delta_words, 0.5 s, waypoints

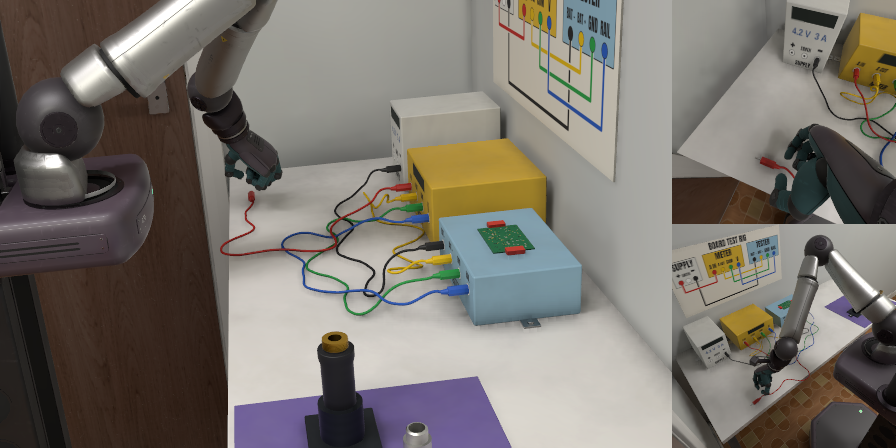R -208 562 1613, -36 85 39, 93 35 10, 12, tips 18 28 107, 17 66 108, 6 44 74, -10 40 66, -21 39 60. Base. Camera 608, -3 38 93, 100 7 0

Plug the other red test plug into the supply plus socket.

R right 2 down 47 away 24 tipaway 2 tipright 19 open 1t500500500i500500500m500500501r500500500l501500499 B500500500
